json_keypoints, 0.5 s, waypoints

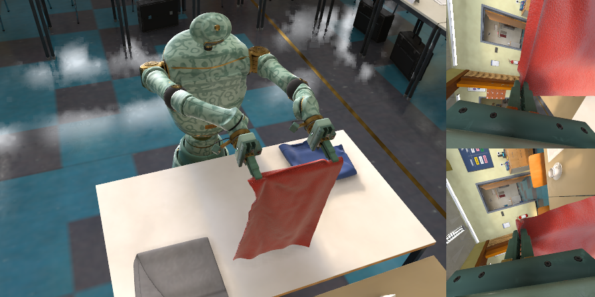R 834 -77 1275, 98 1 -20, -20 0 -98, 4. L 834 177 1272, 98 0 -21, -21 1 -98, 4. Base. Camera 1530 -451 2150, -67 25 -70, 32 95 4
{"right": {"points": [716.6, -78.4, 1299.1, 836.6, -76.8, 1286.4, 831.6, -76.8, 1262.7]}, "left": {"points": [716.5, 177.2, 1297.0, 831.4, 177.5, 1260.3, 836.4, 177.2, 1283.9]}, "base": [0.0, 0.0, 0.000]}

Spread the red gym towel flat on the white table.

{"right": {"points": [716.6, -78.5, 1299.0, 836.2, -77.0, 1284.7, 832.2, -77.0, 1265.1]}, "left": {"points": [716.4, 177.4, 1296.9, 831.8, 177.8, 1262.6, 835.9, 177.5, 1282.2]}, "base": [0.0, 0.1, 0.000]}
